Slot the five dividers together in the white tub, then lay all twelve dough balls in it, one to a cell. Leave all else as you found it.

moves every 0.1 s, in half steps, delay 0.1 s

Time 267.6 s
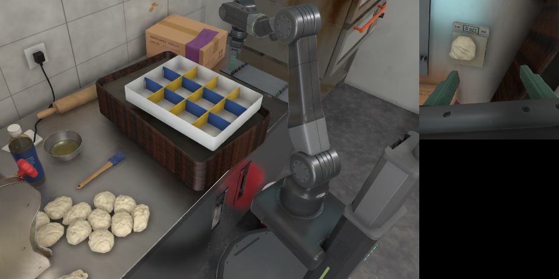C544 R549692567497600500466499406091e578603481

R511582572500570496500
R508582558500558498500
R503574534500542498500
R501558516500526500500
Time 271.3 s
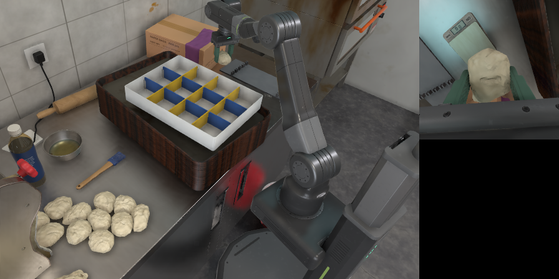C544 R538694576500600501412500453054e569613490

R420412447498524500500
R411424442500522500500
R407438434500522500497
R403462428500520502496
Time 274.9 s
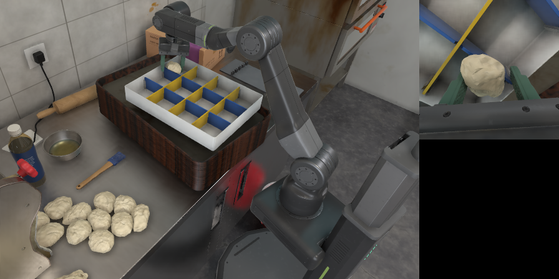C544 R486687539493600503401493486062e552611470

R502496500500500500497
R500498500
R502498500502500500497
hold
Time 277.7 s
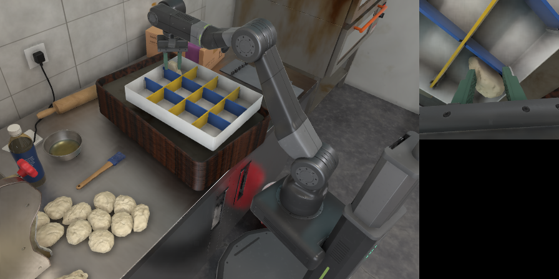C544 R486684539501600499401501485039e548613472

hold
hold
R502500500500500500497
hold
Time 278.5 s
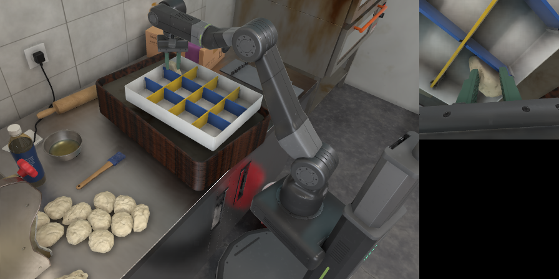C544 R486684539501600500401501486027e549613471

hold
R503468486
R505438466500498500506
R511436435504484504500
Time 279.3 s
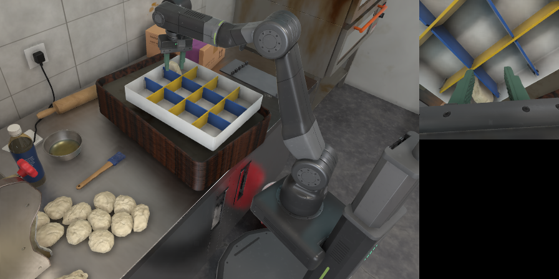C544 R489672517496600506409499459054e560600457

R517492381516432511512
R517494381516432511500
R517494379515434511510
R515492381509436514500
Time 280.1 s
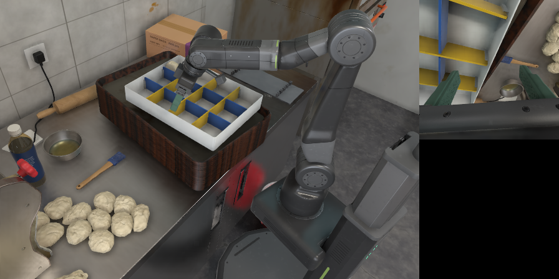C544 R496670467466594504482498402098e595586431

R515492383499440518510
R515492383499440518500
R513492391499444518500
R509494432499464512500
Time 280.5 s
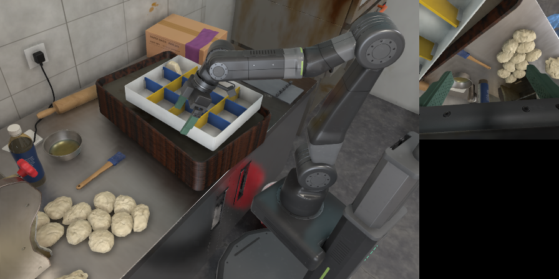C544 R499669442456589487526499403110e609586429

hold
R498498498
hold
R494504498500502498497
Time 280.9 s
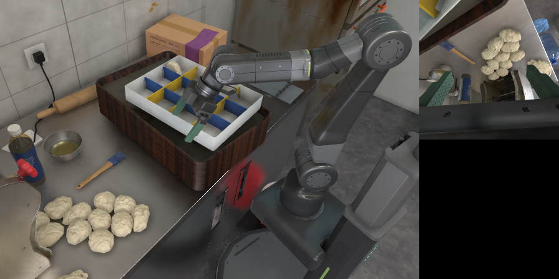C544 R500668436454587482536500407110e613586429

R469530485502516492496
R441558469503532486500
R428572463503542482500
R432572465503546480500
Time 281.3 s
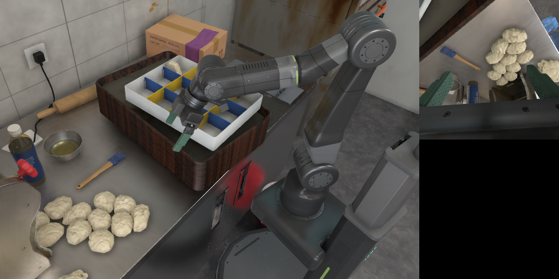C544 R494675433457590489525499403110e603586429

R439568469501550480497
R443566470499552478500
R445564470497552478497
R445564468495554478500
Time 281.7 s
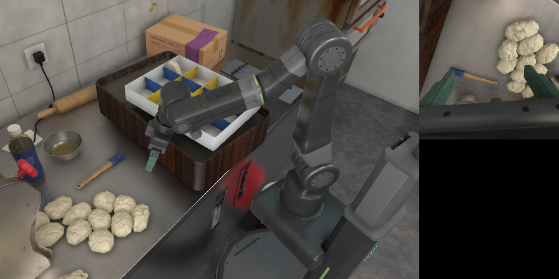C544 R478691425474596504484500401100e578590423

R445566466493556478497
R440570465489556478500
R440576463487552481497
R442578464487546483500
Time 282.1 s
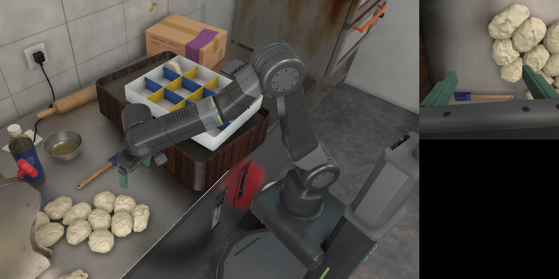C544 R466706417492600506446501416094e554600416

R457572472489536488497
R473562483492524494500
R490534492496512498497
R498510498
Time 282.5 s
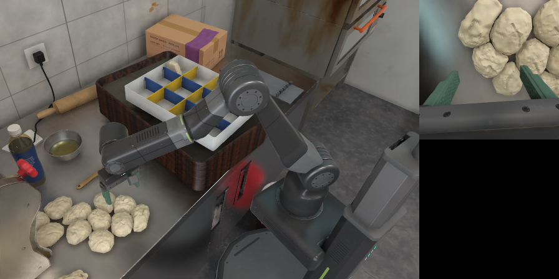C544 R457721412501600500428501431088e537613413

R502498498500500500497
hold
R502498500500498500497
hold
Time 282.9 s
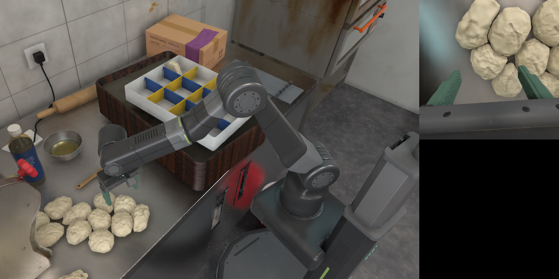C544 R457721411502600500427501431082e535614413

R502498502500500502497
hold
hold
R502526506500488500504
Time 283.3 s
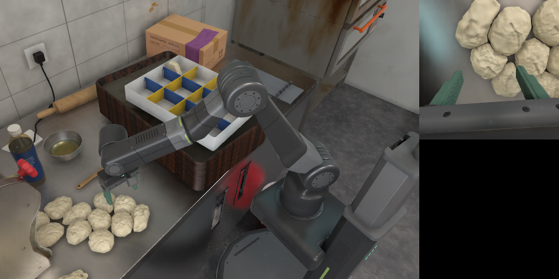C544 R457721412501600500428501431079e536614413

R501554512500478500500
R501566512500484500500
R500558504
R504550500
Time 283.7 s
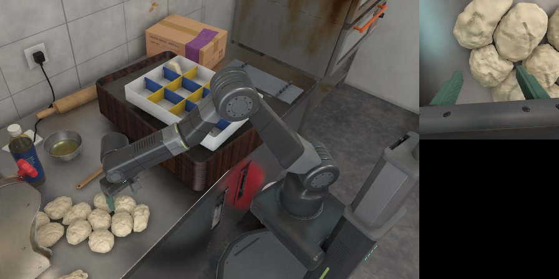C544 R457732413501600500435501424082e532618413

R504540500
R502524500
hold
hold
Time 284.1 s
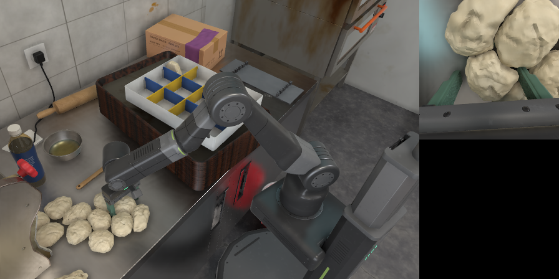C544 R457739413501600500435501424083e528621412

R504500500500500500469
hold
R502500500
hold
hold
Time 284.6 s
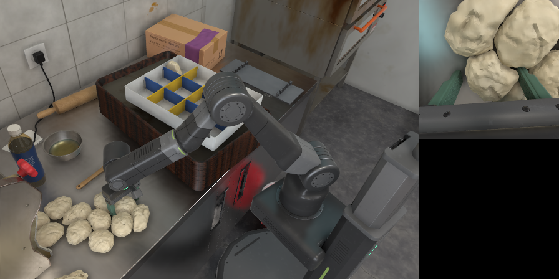C544 R457739413500600500435500424071e528621412

hold
hold
hold
R502478500
R502456502
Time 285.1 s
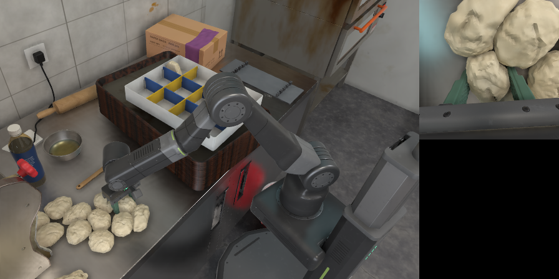C544 R457739413501600500435501424053e528621412

R500430504500498500500
R501412512500496500500
R501400534500490500500
R504400558500484500500
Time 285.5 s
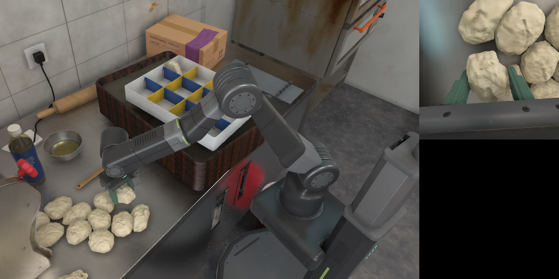C544 R457724415501600500437500423053e533616414

R503404578500480500500
R504410586500476498500
R502414590500474498500
R504416590500472500500
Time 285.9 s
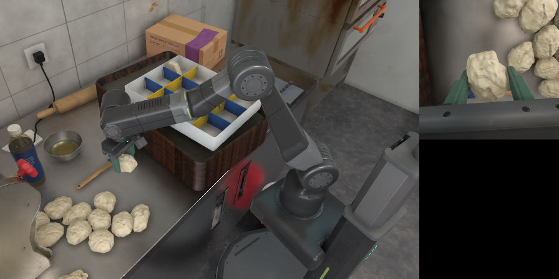C544 R457704432501600500450500414053e540609422

R504416592500470500500
R504416592500468500500
R504420594500468500500
R506422598500468500497
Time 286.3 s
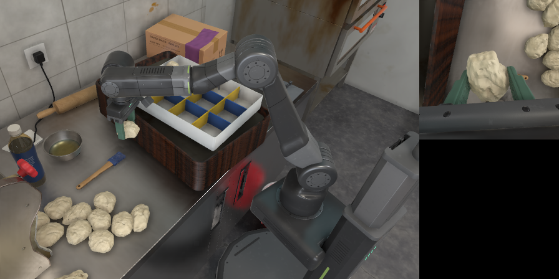C544 R457686451501600499471500404053e544606430

R508428602500468500496
R510434604500468500509
R513446608502470500500
R515456613502472500497
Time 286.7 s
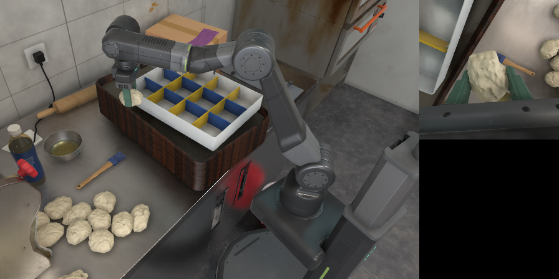C544 R458672473501600499494499400051e544606439

R517474617500476500497
R519490617500480500500
R518512599500484500497
R515524573502490500500
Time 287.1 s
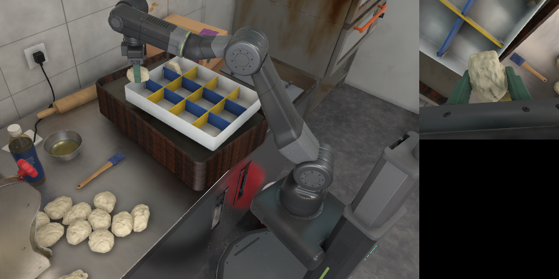C544 R460668495501600499509499400048e541611451

R510518538502494500500
R505504512
hold
hold
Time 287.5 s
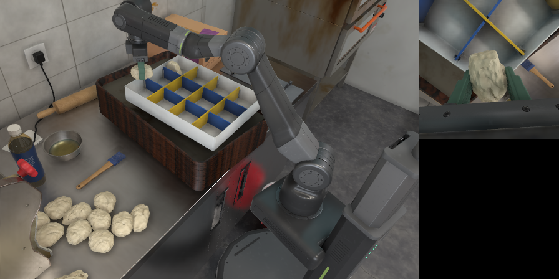C544 R462671505502600500515499401046e540613456

hold
hold
R506524498500502502500
R508552498500502504500
R506564500
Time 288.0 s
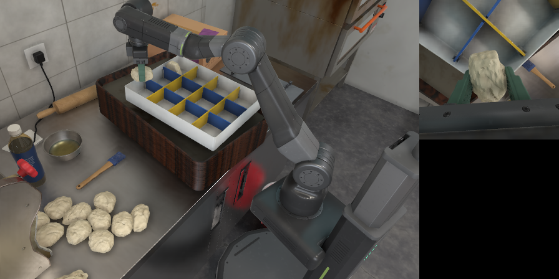C544 R462675505501600500514500401046e540613456

R504562500500500502500
R502562500
R502558500
R502546500
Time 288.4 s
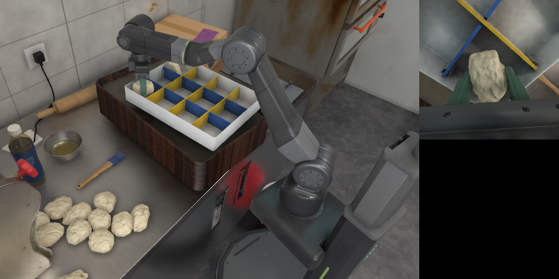C544 R462689505500600500514500401046e540613456

R502532500500500500513
R504514498
hold
hold
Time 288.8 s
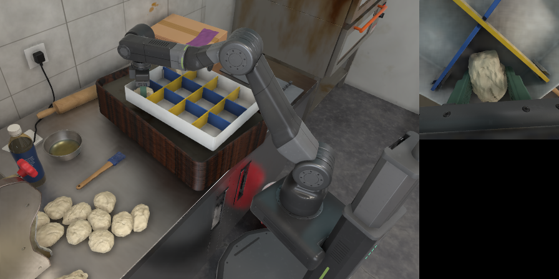C544 R463695505500600500514500401057e539614456

R502498500
hold
hold
hold
R504460500
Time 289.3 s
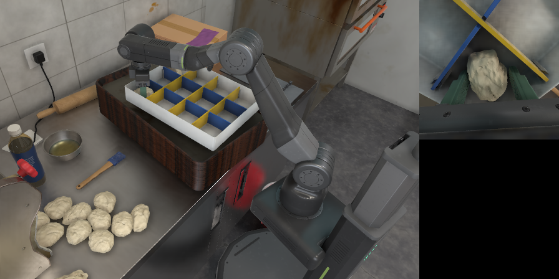C544 R462695505500600500514500401059e539614456

R504424496
R501416474
R498432444500500500509
R494456410500498500500
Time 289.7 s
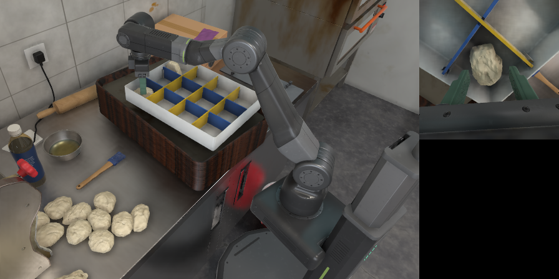C544 R462683503500600500514500401059e541612455

R495478386500498500515
R495498374500498500500
R493510374500496500507
R495522376
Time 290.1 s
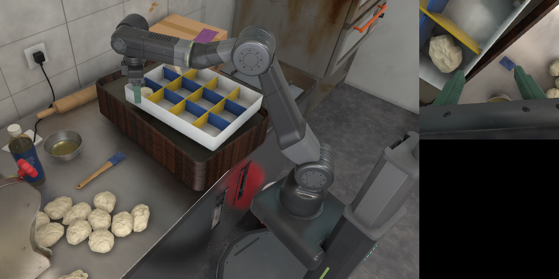C544 R461678481500600500515500401074e545606443

R495530378498498500506
R497536378498496502500
R495544382500496502505
R497550384500496500500
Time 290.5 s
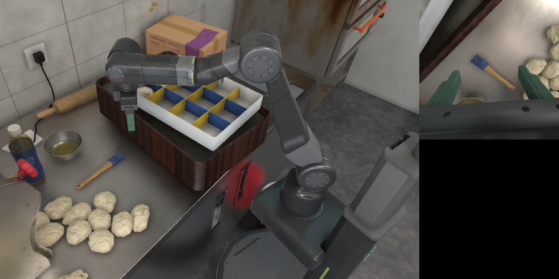C544 R459684454500600500518500402086e547604433

R497554386
R497556386498496500500
R497558388
R497558388
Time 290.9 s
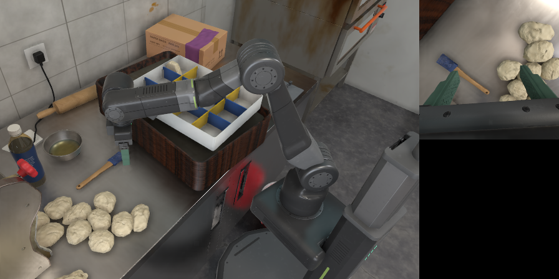C544 R458696430500600500520500402091e545605422

R497560390500498500500
R495562394500496502500
R496564402
R499562426498498500500
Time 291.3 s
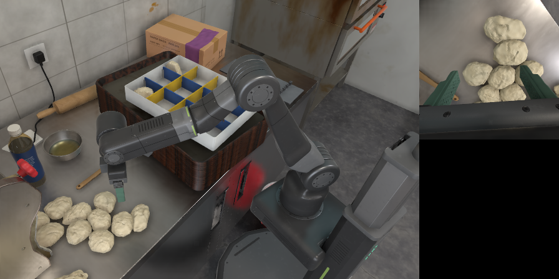C544 R457709406500600501522501402091e541610411

R500556452
R499534476
hold
hold
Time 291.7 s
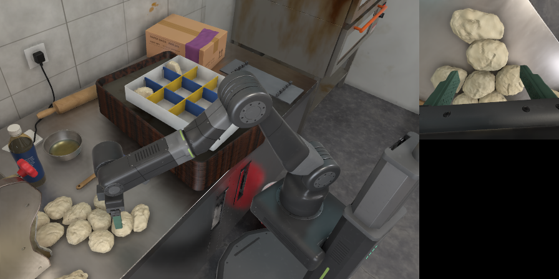C544 R457721394500600500523500403091e537615405

R502498502
hold
hold
hold
R502498502
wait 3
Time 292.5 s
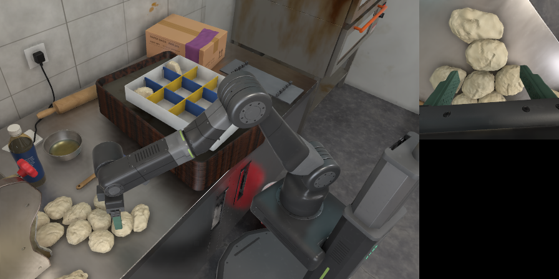C544 R457721394500600500523500403091e537615405

R506528506500500500507
R508558508
R508568508
R504560504
